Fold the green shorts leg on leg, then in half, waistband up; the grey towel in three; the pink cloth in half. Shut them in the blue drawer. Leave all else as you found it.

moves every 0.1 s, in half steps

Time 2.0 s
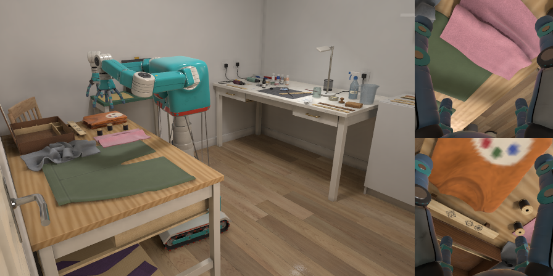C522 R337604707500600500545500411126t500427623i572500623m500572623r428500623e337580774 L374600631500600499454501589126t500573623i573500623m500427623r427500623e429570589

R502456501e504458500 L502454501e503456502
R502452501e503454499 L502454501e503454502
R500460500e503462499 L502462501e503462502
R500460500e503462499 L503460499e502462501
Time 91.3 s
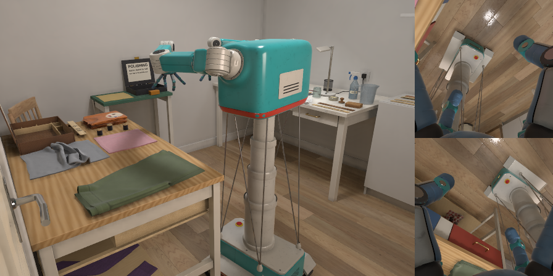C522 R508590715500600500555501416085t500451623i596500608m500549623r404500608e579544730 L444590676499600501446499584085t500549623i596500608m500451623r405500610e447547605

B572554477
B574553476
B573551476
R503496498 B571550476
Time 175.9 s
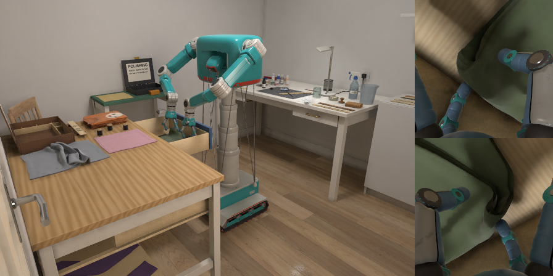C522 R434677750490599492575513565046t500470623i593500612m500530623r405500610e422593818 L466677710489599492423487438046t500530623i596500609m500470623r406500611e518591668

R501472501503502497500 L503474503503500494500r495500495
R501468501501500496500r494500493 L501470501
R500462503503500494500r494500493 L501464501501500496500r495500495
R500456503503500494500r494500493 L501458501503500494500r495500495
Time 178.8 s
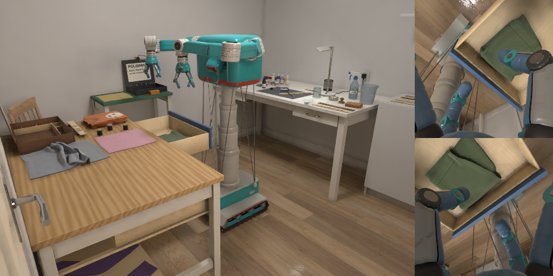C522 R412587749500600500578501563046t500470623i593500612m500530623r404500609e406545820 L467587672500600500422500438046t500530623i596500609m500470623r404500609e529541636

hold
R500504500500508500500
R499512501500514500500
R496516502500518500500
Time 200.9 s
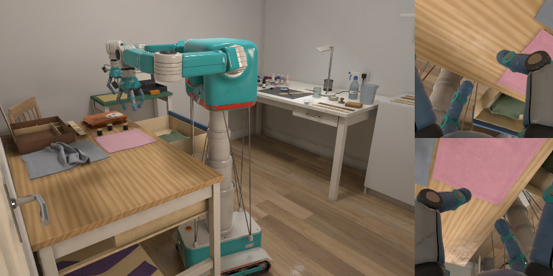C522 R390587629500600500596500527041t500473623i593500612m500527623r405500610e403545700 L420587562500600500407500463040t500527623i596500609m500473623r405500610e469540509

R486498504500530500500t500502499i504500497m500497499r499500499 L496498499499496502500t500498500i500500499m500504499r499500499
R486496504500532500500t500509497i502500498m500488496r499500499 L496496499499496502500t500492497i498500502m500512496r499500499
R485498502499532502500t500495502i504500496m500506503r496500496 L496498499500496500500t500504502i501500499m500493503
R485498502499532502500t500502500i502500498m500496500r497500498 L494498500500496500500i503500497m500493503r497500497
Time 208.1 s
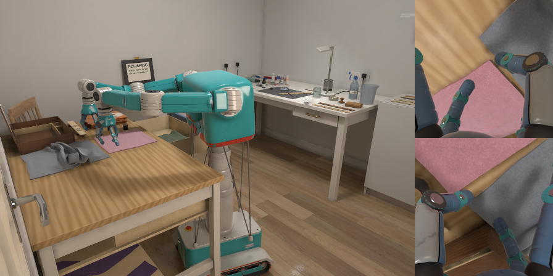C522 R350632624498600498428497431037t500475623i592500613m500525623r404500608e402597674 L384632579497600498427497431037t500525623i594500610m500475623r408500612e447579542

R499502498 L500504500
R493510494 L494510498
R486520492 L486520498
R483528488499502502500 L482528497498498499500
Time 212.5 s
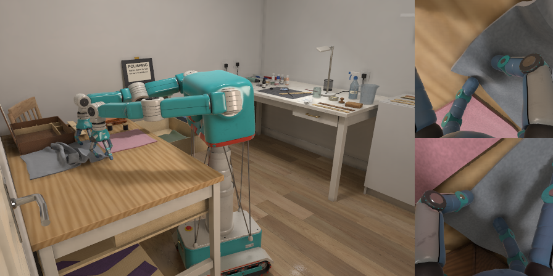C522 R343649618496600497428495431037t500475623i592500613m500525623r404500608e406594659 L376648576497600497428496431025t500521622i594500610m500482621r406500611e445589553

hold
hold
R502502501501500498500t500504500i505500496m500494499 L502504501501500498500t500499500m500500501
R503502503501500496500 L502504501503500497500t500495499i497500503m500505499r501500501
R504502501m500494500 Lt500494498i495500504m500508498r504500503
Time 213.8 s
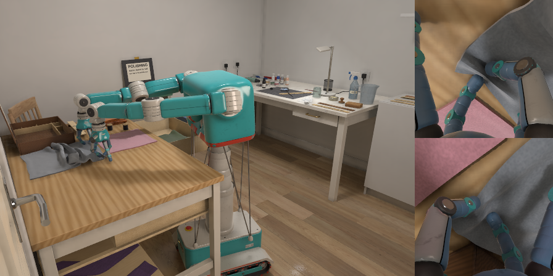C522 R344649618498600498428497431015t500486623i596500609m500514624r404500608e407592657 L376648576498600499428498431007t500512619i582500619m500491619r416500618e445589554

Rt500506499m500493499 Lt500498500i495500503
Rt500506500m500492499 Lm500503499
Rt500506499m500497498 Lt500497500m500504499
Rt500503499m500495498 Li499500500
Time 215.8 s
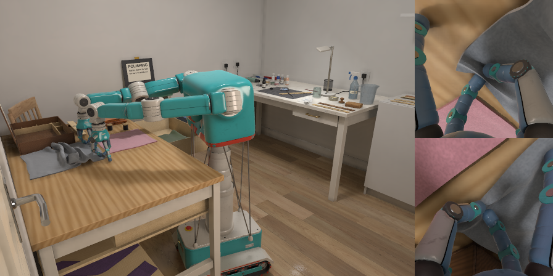C522 R344649618498600498428497431000t500493623i580500620m500507623r419500620e407593658 L376648576498600499428498431001t500508620i575500622m500494618r417500619e445589554

R501486502i498500501r503500501 L502488499t500483488r503500501
R503480503i497500501r502500501 L502482499
R505476504i497500501 L502478501r503500501
R505474504 L505474504r504500502
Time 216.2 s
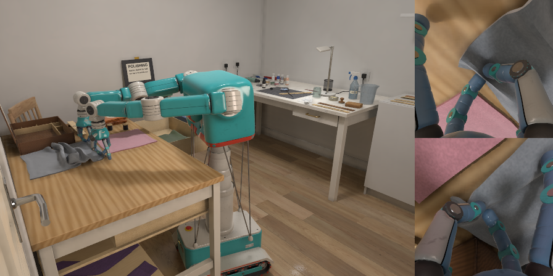C522 R344646619498600498428497431000t500493623i577500621m500506623r424500622e406594661 L376645576499600499428498431001t500508620i575500622m500494618r421500620e445587553

R507470504 L507470504
R507468504 L507468504
R509468505 L509468505
R509468505 L511468505
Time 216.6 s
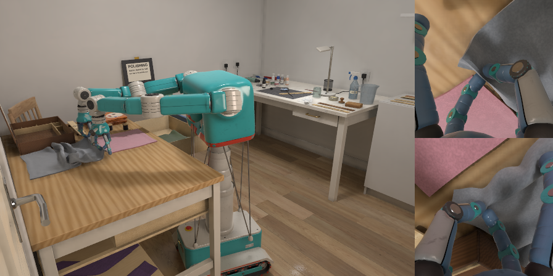C522 R345640619498600498428497431000t500493623i576500622m500506623r424500622e404594664 L377639577498600499428498431001t500508620i575500622m500494618r424500622e446584551

R507472506 L509470505
R505478506 L507478504
R503488503
L502496501
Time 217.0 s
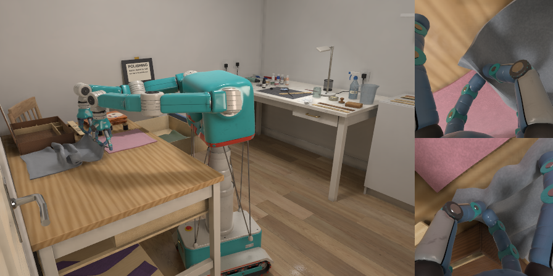C522 R346636620498600498428497431000t500493623i576500622m500506623r424500622e403593666 L379635578498600499428498431001t500508620i575500622m500494618r424500622e446582549

hold
hold
hold
hold
R506486500 L506486500
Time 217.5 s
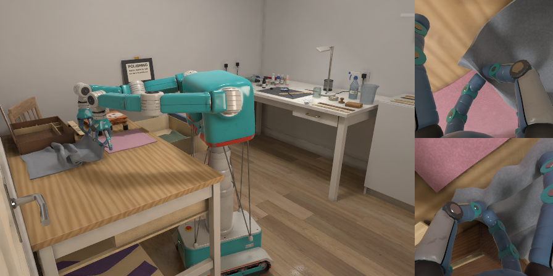C522 R346636620498600498428497431000t500493623i576500622m500506623r424500622e403593666 L378635578498600499428498431001t500508620i575500622m500494618r424500622e446582550

R511474499 L509474498498500501500
R513464498499502502500 L512464495498502501500
R513458498 L514460496499502502500
R516456496499502502500 L516456496499502502500
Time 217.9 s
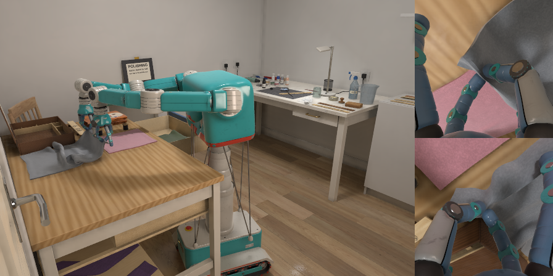C522 R348630619497600498427496431000t500493623i576500622m500506623r424500622e403592668 L380629577497600498427497431001t500508620i575500622m500494618r424500622e447578546

R518452497498502501500 L516454494498502501500
R518452497498502501500 L516452496498502501500
R516450496499502502500 L516452496499502502500
R516454496499502502500 L514454494499502502500
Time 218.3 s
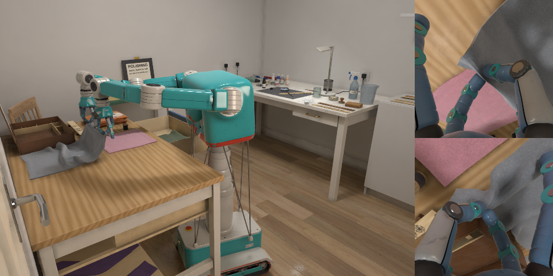C522 R351620618496600496426494433000t500493623i576500622m500506623r424500622e402590669 L383620576496600497426495433001t500508620i575500622m500494618r424500622e448572542

R516458496 L514458496
R513464498499502502500e498480508 L513464498498500501500
R511468499e498480508 L511472497498500501500
R506480500e500488506 L507482498499502502500
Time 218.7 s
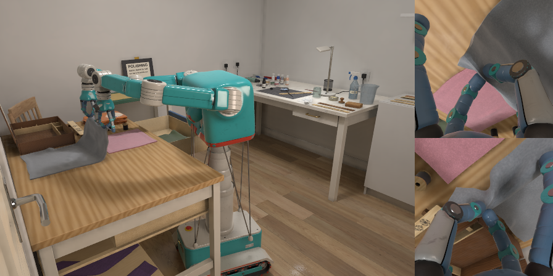C522 R353613618494600496426493433000t500493623i576500622m500506623r424500622e402586670 L386613575495600496426493433001t500508620i575500622m500494618r424500622e449568539

hold
L502496501500500500500
hold
hold
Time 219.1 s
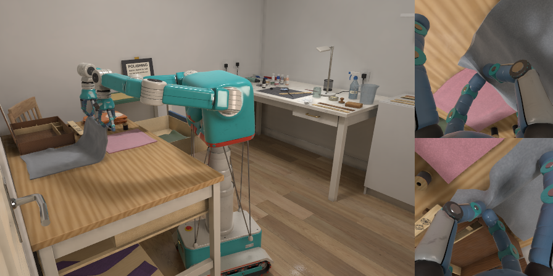C522 R354612618494600496426493434000t500493623i576500622m500506623r424500622e402585670 L386612575494600496426493433001t500508620i575500622m500494618r424500622e450568539

R504496501 L502496501
R502490501e501496498 L502490501e499494502
R502480501e503488497 L502480501e501484502
R502470501e506478495 L502472501e503474503
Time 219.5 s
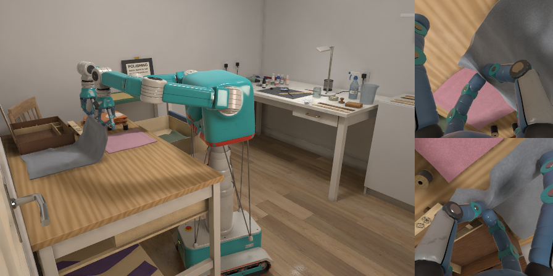C522 R354609618494600496426493433000t500493623i576500622m500506623r424500622e402584670 L386609575494600496426493433001t500508620i575500622m500494618r424500622e450566539

R504464501e506472495 L502466501e501468502
R502460501e507464496 L502460501e503464505
R502456501e506460493 L502456501e503462505
R502452501e506458493 L502454501e503460505
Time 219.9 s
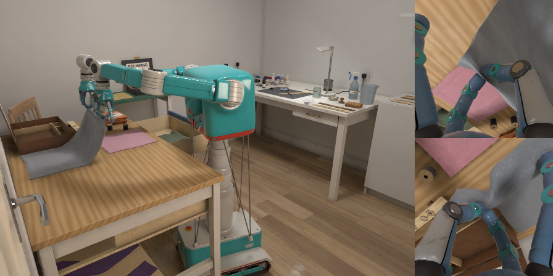C522 R354601618494600496426493433000t500493623i576500622m500506623r424500622e403576668 L386600575494600496426493433001t500508620i575500622m500494618r424500622e450558541

R501456502e506460495 L502456501e503460505
R502460501e505462497 L502460501e503462503
R502462501e505464497 L502460501e503464503
R502460501e505464497 L502462501e503464503
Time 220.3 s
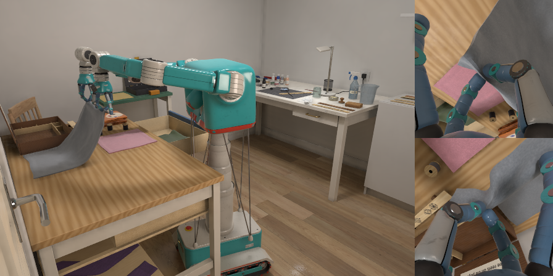C522 R354593618494600496426493433000t500493623i576500622m500506623r424500622e404567667 L386593575494600496426493433001t500508620i575500622m500494618r424500622e451550542

R502464501e504466499 L502466501e501466502
R502462501e504464499 L502462501499500502500e502462501
R502460501e504462499 L502458501e502460501
R502456501e505460497 L502456501e501460504
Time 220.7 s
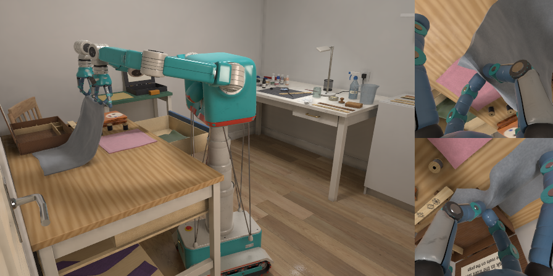C522 R354586618494600496426493433000t500493623i576500622m500506623r424500622e405559667 L386585575494600495426492433001t500508620i575500622m500494618r424500622e452542542

R502460501e503462497 L502460501e501464504
R502464501e502466499 L502464501e499468502
R502460501e502462499 L502460501e499462504
R502456501e503460497 L502458501e501460504
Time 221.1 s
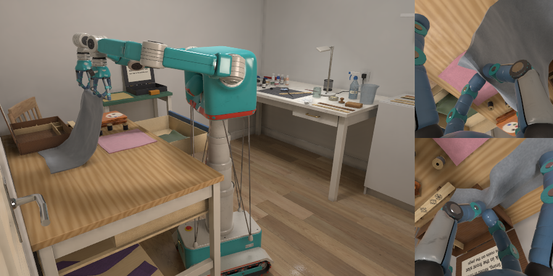C522 R354577618494600496426493433000t500493623i576500622m500506623r424500622e406551666 L386576575494600495426492433001t500508620i575500622m500494618r424500622e452534543

R502460501e503464497 L504462501e499464502
R502462501e502464499 L504462501e499464502
R500460500e502462499 L502458501e499464502
R501458502e502462499 L502458501e499460504
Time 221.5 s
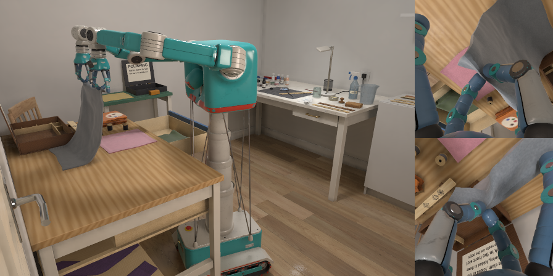C522 R354569618494600496426493433000t500493623i576500622m500506623r424500622e407542666 L386568575494600496426492433001t500508620i575500622m500494618r424500622e452526543

R502454501e502460499 L502456501e501458504
R502460501e502464499 L502460501500500500500e501464504
R502468501e502472499 L502468501e499472502
R502464501e502468499 L502464501e499468502
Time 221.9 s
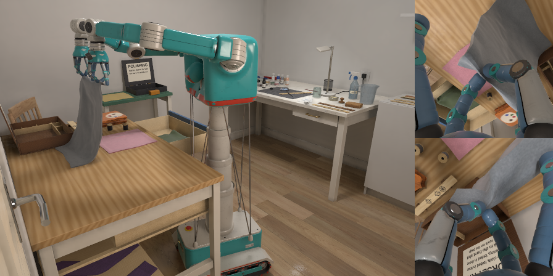C522 R354561618494600496426493433000t500493623i576500622m500506623r424500622e407535665 L386561575494600496426493433001t500508620i575500622m500494618r424500622e453518544

R502462501e500466500 L502462501e500464500
R504460501e500464500 L504460501e500462500
R504458501e501462498 L504458501e499460502
R502460501e501464498 L502460501e499462502
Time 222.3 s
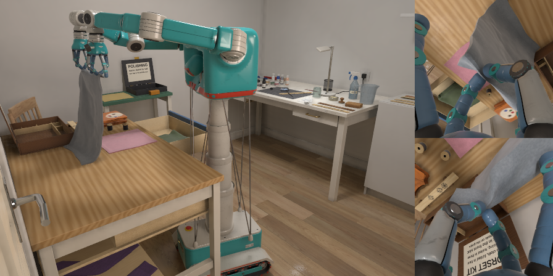C522 R354553618494600496426493433000t500493623i576500622m500506623r424500622e408526665 L386553575494600496426493433001t500508620i575500622m500494618r424500622e453510544

R502458501e501462498 L502458501e499462502
R502460501e501464498 L502462501e499464502
R501462502e501466498 L502462501e499466502
R501462502e501468498 L504462501e500466500
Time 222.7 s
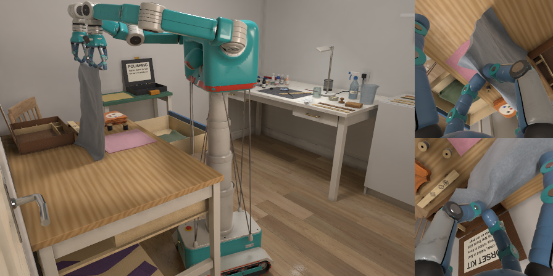C522 R354545618494600496426493433000t500493623i576500622m500506623r424500622e408519664 L386545575494600496426493433001t500508620i575500622m500494618r424500622e453502545

R502464501e501468498 L504464501e500466500
R502464501e501470498 L502466499e500468500
R502464501e501470498 L502466499e498470499
R502466501e500470500 L502464501e500466500
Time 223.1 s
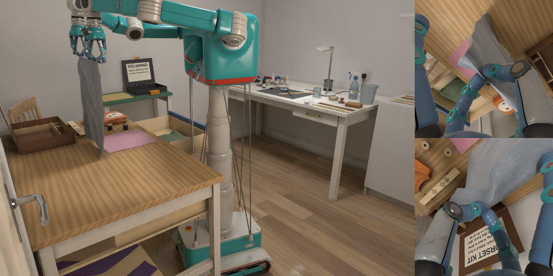C522 R354538618494600496426493433000t500493623i576500622m500506623r424500622e408512664 L386538575494600496426493433001t500508620i575500622m500494618r424500622e453495544

R504470501e500472500 L504468501e498466499
R504476501e500480500 L504474501e498472499
R502482501e501488498 L502484501e498484499
Le498494501
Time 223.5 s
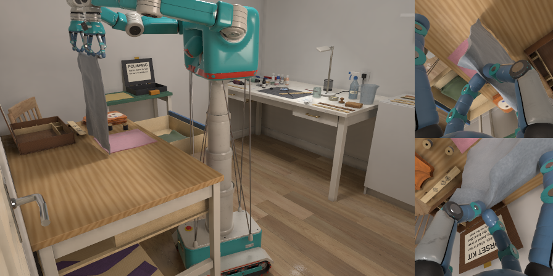C522 R354534618494600496426493433000t500493623i576500622m500506623r424500622e408507664 L386534575494600496426493433001t500508620i575500622m500494618r424500622e453489544

hold
hold
hold
hold
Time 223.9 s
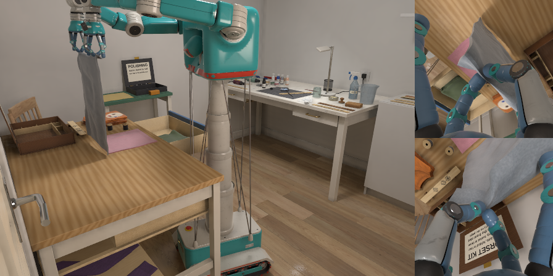C522 R354535618494600496426493433000t500493623i576500622m500506623r424500622e408507664 L386534575494600496426493433001t500508620i575500622m500494618r424500622e453489544

hold
hold
hold
hold
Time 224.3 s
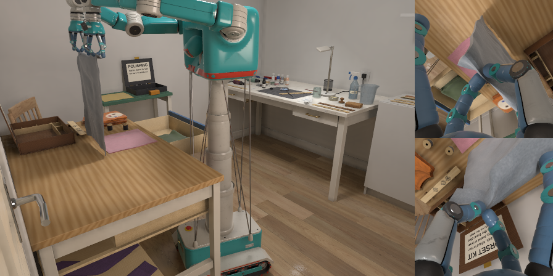C522 R354535618494600496426493433000t500493623i576500622m500506623r424500622e408507664 L386534575494600496426493433001t500508620i575500622m500494618r424500622e453489544

hold
hold
hold
hold
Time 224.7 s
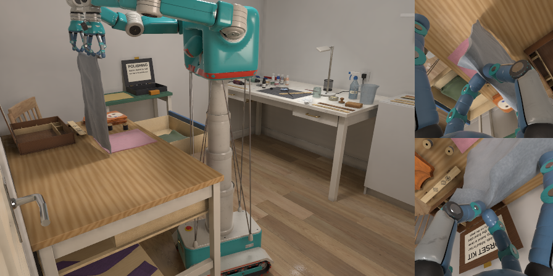C522 R354534618494600496426493433000t500493623i576500622m500506623r424500622e408507664 L386534575494600496426493433001t500508620i575500622m500494618r424500622e453489544

hold
hold
hold
hold
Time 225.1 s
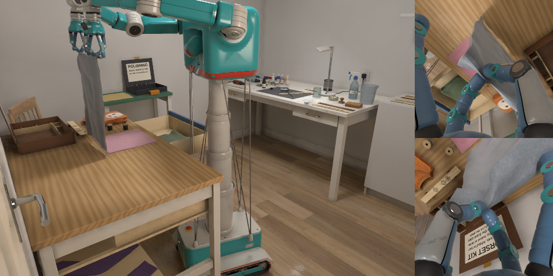C522 R354534618494600496426493433000t500493623i576500622m500506623r424500622e408507664 L386534575494600496426493433001t500508620i575500622m500494618r424500622e453489544

hold
hold
hold
hold
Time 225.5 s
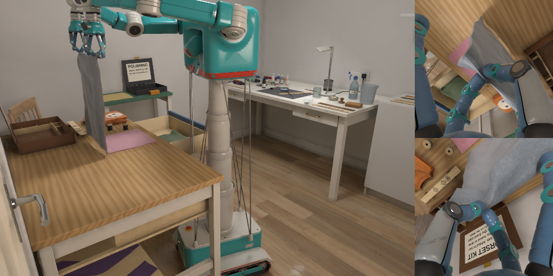C522 R354534618494600496426493433000t500493623i576500622m500506623r424500622e408507664 L386534575494600496426493433001t500508620i575500622m500494618r424500622e453489544

hold
hold
hold
hold
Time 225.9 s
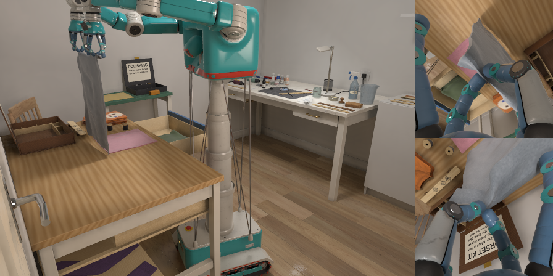C522 R354534618494600496426493433000t500493623i576500622m500506623r424500622e408507664 L386534575494600496426493433001t500508620i575500622m500494618r424500622e453489544

hold
hold
hold
hold
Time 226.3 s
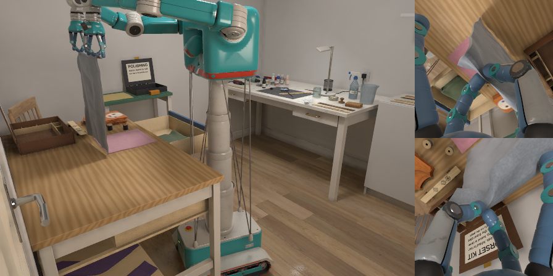C522 R354534618494600496426493433000t500493623i576500622m500506623r424500622e408507664 L386534575494600496426493433001t500508620i575500622m500494618r424500622e453489544

hold
hold
hold
hold
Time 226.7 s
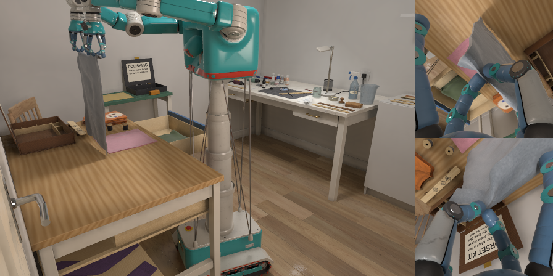C522 R354534618494600496426493433000t500493623i576500622m500506623r424500622e408507664 L386534575494600496426493433001t500508620i575500622m500494618r424500622e453489544

hold
R510494503498502499500 L506494500500502500500
R518492503498504499500 L509490498501504498500
R527492506500508500500e491516524 L512484495501506498500
